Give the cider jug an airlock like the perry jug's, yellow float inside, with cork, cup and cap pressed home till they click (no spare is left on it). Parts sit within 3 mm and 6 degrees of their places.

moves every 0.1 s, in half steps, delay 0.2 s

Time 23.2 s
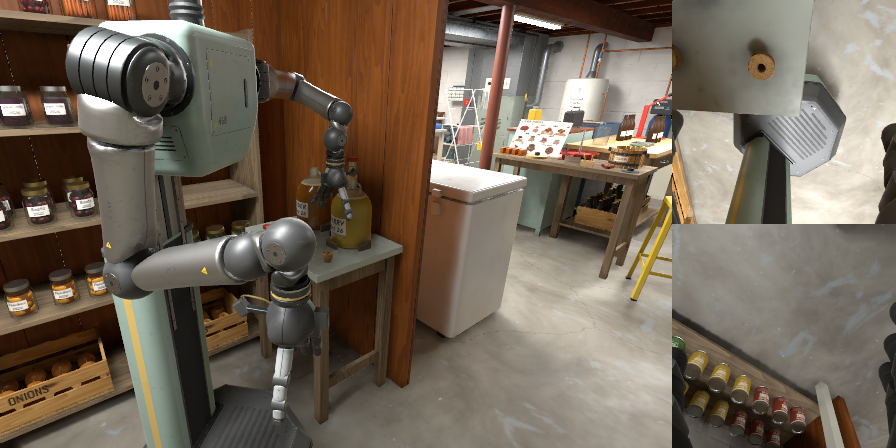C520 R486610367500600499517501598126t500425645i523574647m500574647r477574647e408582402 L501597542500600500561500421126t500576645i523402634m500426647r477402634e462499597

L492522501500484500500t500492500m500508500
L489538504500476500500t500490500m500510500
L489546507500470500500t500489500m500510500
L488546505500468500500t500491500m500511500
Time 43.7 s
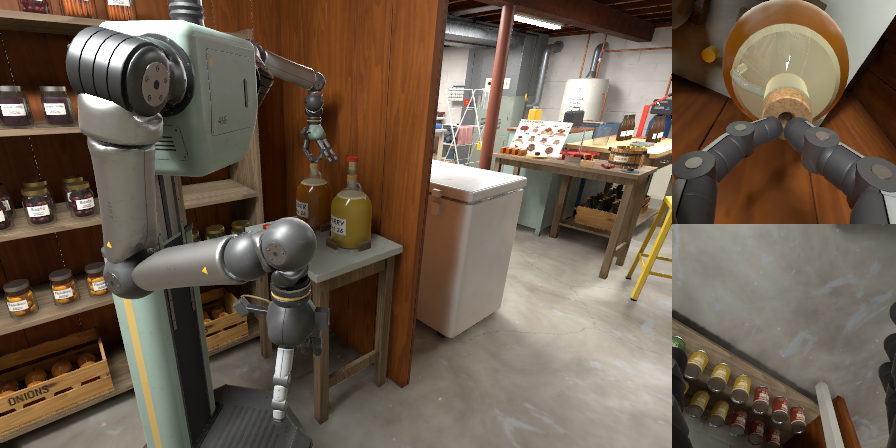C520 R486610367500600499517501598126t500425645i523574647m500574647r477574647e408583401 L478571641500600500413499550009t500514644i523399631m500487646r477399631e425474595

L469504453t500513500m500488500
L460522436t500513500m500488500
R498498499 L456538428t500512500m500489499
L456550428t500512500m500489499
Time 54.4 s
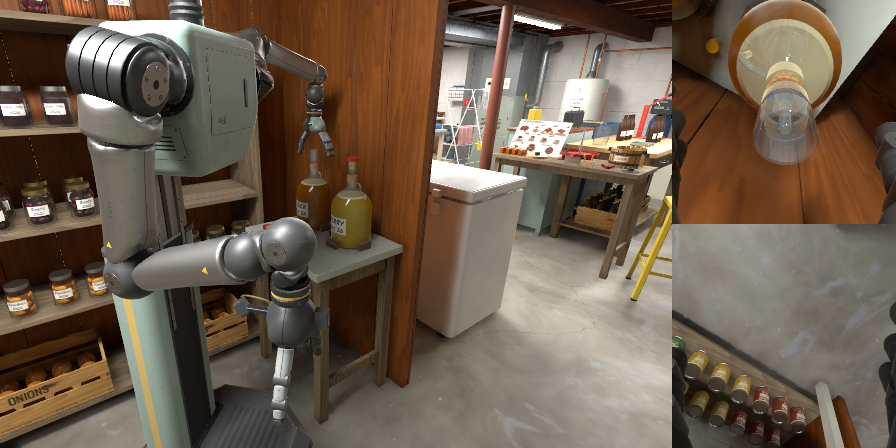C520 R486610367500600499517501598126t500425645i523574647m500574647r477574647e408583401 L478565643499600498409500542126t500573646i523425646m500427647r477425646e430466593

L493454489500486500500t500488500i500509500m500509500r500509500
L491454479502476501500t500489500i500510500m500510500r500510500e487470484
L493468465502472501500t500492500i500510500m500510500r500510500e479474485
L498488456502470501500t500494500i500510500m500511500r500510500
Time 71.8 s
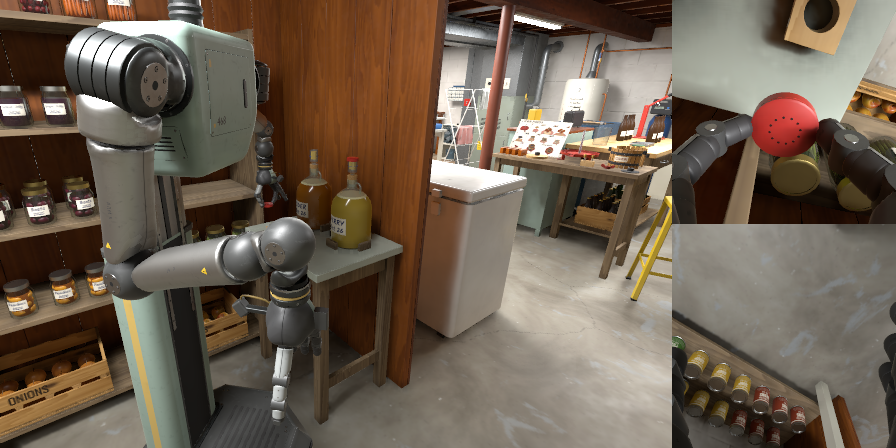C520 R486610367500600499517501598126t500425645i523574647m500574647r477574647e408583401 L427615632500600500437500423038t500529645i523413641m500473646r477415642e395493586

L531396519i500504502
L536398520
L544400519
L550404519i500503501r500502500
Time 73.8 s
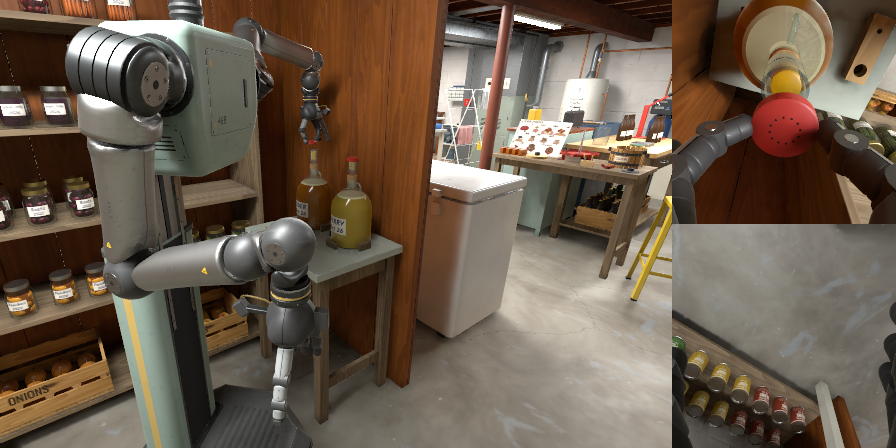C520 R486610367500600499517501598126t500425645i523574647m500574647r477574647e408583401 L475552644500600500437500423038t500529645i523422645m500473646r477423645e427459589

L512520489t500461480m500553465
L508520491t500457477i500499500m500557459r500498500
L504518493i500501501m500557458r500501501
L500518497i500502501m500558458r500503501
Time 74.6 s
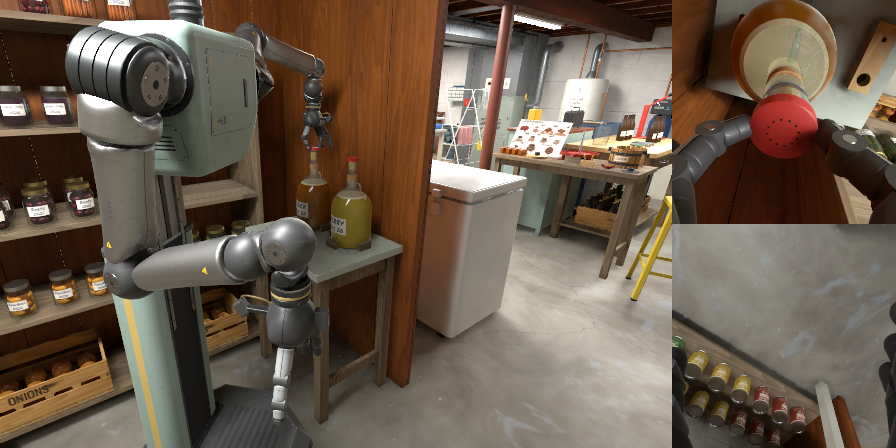C520 R486610367500600499517501598126t500425645i523574647m500574647r477574647e408582401 L478559642500600500437500423036t500527643i523421645m500473646r477422645e428463591

L502528501
Li500501500m500557461
hold
L500526503499502502500
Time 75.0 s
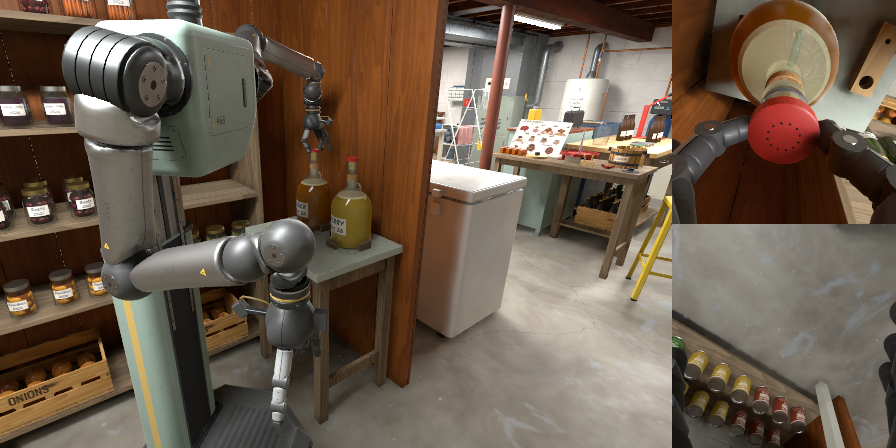C520 R486610366500600499517501598126t500425645i523574647m500574647r477574647e408582401 L477562642501600500437501423035t500527643i523421645m500474645r477422645e428464592

hold
L502524501t500467486m500547475
L500518503t500488497m500519495
L500510503t500501500m500501501
L500502503m500501500
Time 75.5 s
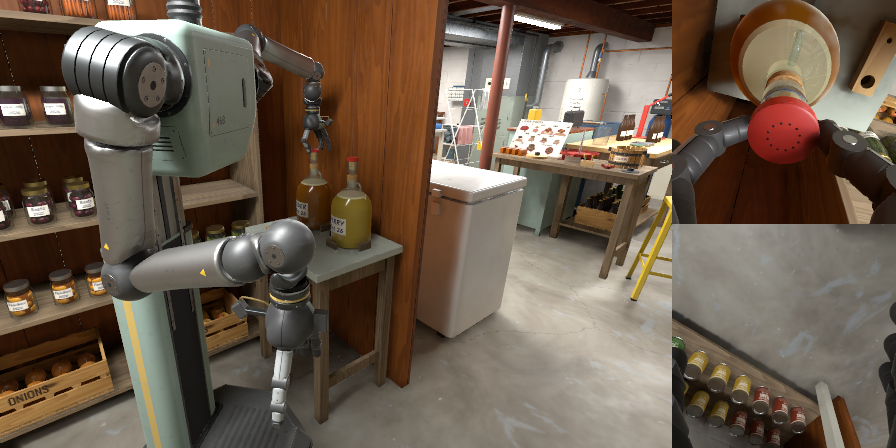C520 R486611366500600499517501598126t500425645i523574647m500574647r477574647e408582401 L477562642501600501436502423035t500527643i523422645m500474645r477422645e427464592

L500496500m500499500
L498494499t500499500
Lt500500499m500498500
Lm500498500
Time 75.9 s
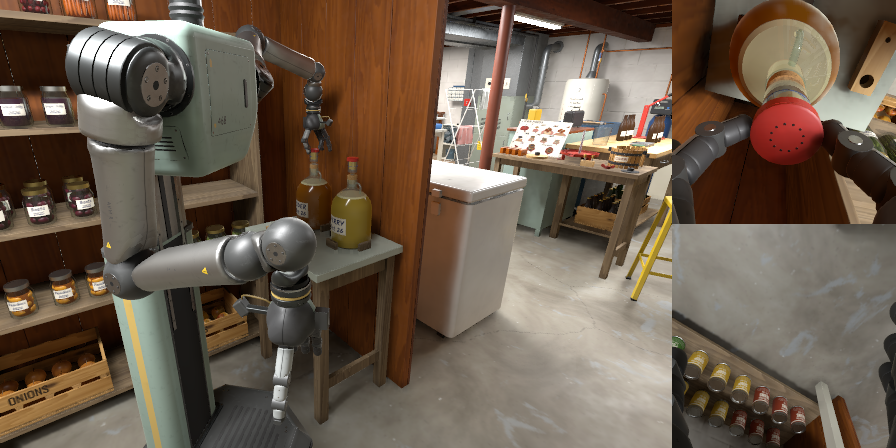C520 R486610367500600499517501598126t500425645i523574647m500574647r477574647e408583401 L478562642500600500436500423040t500531644i523422645m500473646r477422645e428464592

hold
hold
Lt500499500
L498494499t500501500m500499500
L500482497t500506501i500489494m500494500r500489494
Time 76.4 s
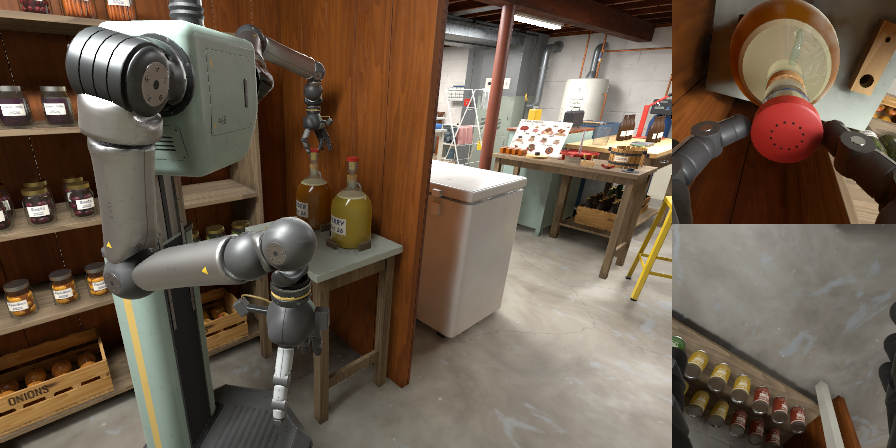C520 R486610367500600499517501598126t500425645i523574647m500574647r477574647e408583401 L478562642501600500436500423044t500532643i523422645m500471646r477422645e428464592

L502470494t500512502i500483491m500490501r500483491
L514464480t500516502i500483490m500487501
L527464460t500514501i500485490m500486501r500488492
L536470439t500513500i500491492m500487500r500491493e501478490
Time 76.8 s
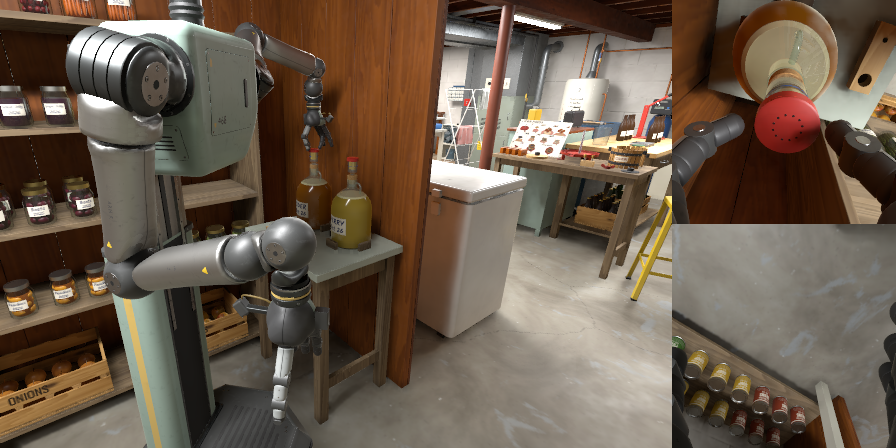C520 R486610367500600499517501598126t500425645i523574647m500574647r477574647e408583401 L479557641501600500436501423061t500541645i523408638m500462646r477408637e427461591

L539478423t500508500i500493494m500490500r500492494e502472486
L536484421e499480489
L530488428500500500500r500498498
L523490446r500498498
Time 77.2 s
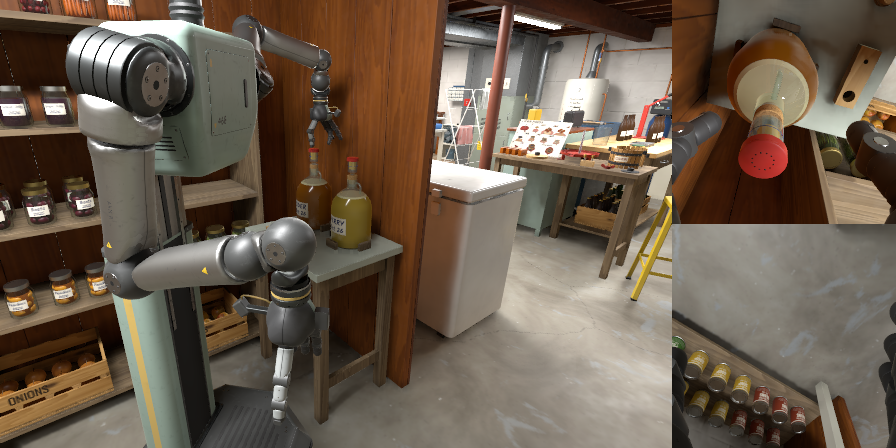C520 R486610367500600499517501598126t500425645i523574647m500574647r477574647e408583401 L487552628501600500436500423084t500552645i523399630m500450647r477399630e427457588

L514492465
L506494481
hold
hold
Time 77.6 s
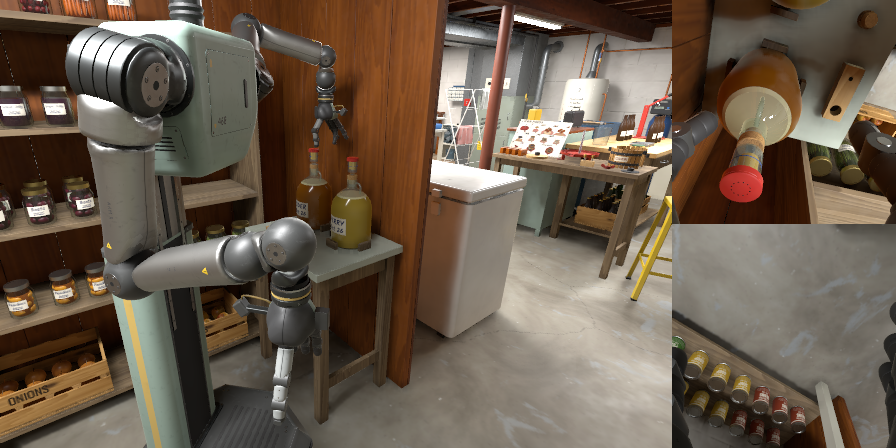C520 R486610367500600499517501598126t500425645i523574647m500574647r477574647e408583401 L492550618501600500436501423087t500553645i523398629m500448647r477399631e426456588

hold
hold
hold
hold
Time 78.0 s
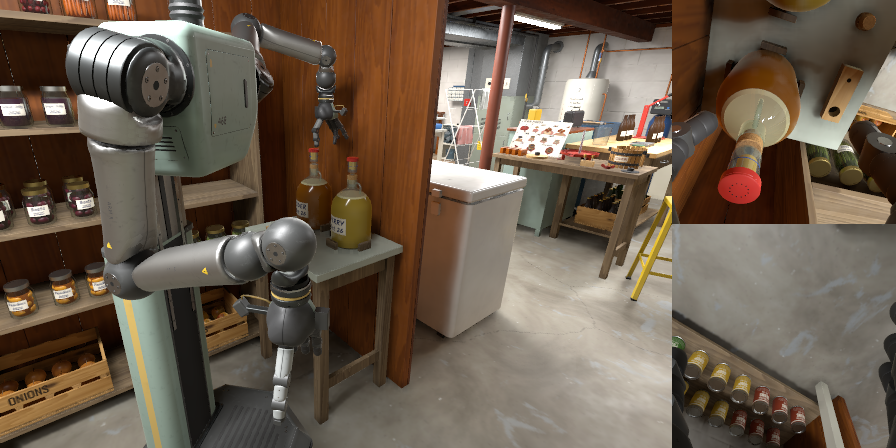C520 R486610367500600499517501598126t500425645i523574647m500574647r477574647e408583401 L492550617501600500436500423087t500553645i523398629m500448647r477399631e426456588

hold
hold
hold
hold
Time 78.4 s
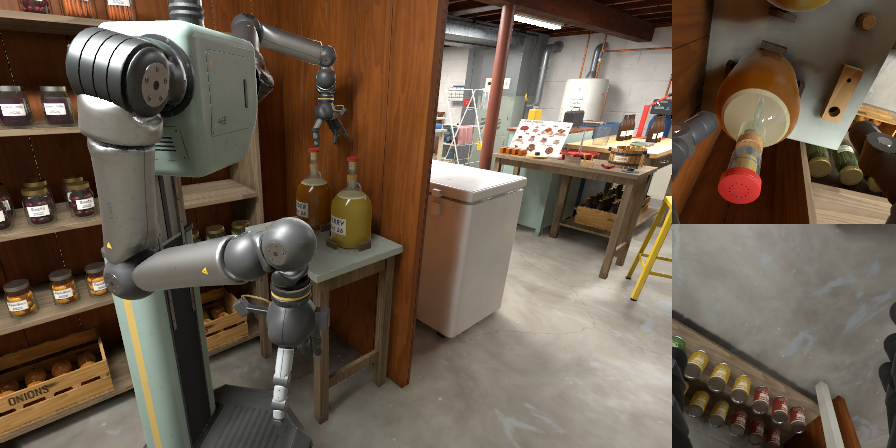C520 R486610367500600499517501598126t500425645i523574647m500574647r477574647e408583401 L492550617501600500436500423087t500553645i523398629m500448647r477399631e426456588

done
